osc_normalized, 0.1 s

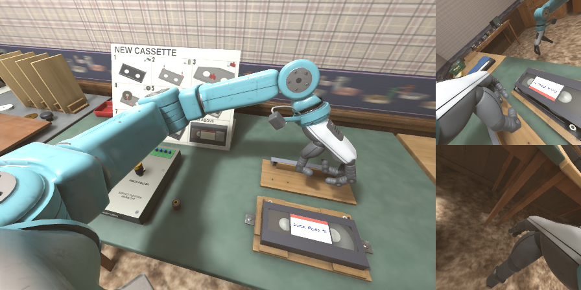R 300 -366 602, -28 0 -96, 96 0 -28, 96, tips 15 -12 123, 21 106 124, 4 106 125. L 566 68 823, -9 -5 -99, -21 98 -3, 15, tips 17 -24 107, 17 -65 108, 6 -44 74. Base. Head 44 41. Camera 240 59 1138, 54 52 -66, 70 -72 0

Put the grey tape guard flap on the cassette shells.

[0.000, 0.000, 0.000, 0.000, 0.000, 0.000, -1.00, 0.000, 0.000, 0.000, 0.000, 0.000, 0.000, 0.000, 0.000, 0.000, 0.010, 0.006, -0.003, 0.015, 0.004, 0.114, 0.74, -0.004, 0.045, -0.005, 0.006, 0.011, -0.005, 0.000, 0.000, 0.000, 0.000, 0.000, 0.000, 0.000, 0.000]
